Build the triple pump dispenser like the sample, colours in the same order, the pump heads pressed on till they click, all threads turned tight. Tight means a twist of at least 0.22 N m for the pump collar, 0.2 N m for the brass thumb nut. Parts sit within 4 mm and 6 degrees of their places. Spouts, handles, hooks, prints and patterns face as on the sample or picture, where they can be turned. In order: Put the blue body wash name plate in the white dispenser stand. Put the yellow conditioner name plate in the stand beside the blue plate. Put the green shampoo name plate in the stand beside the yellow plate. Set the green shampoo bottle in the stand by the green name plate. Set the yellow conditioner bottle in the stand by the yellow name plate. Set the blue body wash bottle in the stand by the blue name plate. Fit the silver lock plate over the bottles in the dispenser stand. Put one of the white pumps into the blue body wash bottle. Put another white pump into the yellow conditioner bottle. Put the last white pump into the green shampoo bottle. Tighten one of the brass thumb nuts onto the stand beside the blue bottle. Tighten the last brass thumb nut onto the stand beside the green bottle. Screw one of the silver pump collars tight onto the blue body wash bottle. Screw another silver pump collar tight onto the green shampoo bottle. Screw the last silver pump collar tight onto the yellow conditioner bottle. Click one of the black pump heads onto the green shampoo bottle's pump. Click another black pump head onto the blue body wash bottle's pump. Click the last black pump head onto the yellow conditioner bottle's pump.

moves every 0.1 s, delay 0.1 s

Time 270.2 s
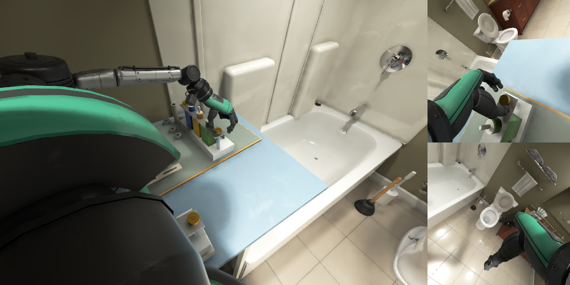C543 R650515218500600499575501566096t515488623i521606624m504606625r487607622l472604602e606531155 L507605378500600502400500502044t516486625i524427625m506427625r490460566l478461559e422538329 E550542

Lt499494499
Lt501494500
Lt503495500
Lt504496500
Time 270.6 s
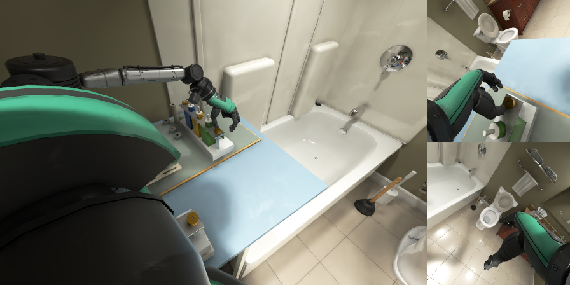C543 R650515218500600499575501566096t515488623i521606624m504606625r487607622l472604602e606531155 L509605380500600502400500502038t510480624i524427625m506427625r490460566l478461559e423539330 E550542

L501500499t505496500
L505500498t506497500
L508500497t506497500
L508499494t507497500
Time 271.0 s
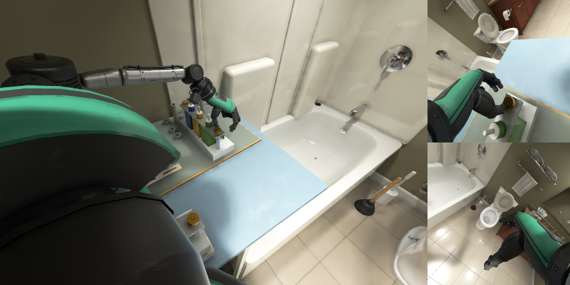C543 R650515218500600499575501566096t515488623i521606624m504606625r487607622l472604602e606531155 L510605380500600502400500502037t511479624i524427625m506427625r490460566l478461559e424539330 E550542

L507499491t508496500
L504500489t509496500
L501501488t510497500
L497501488t510502501
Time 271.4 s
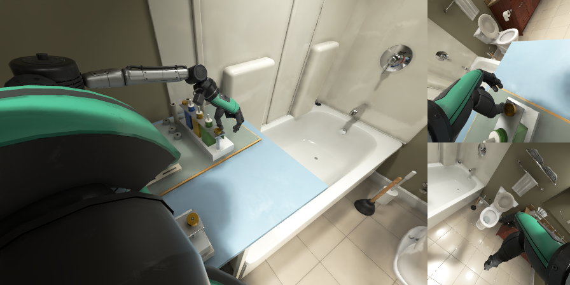C543 R650515218500600499575501566096t515488623i521606624m504606625r487607622l472604602e606531154 L513605378501600502400501503032t511474624i524427625m506427625r490460566l478461559e424539330 E550542

L493501490t508505501
L490502494t505507501
L490502497t501508501
L490501501t498507501
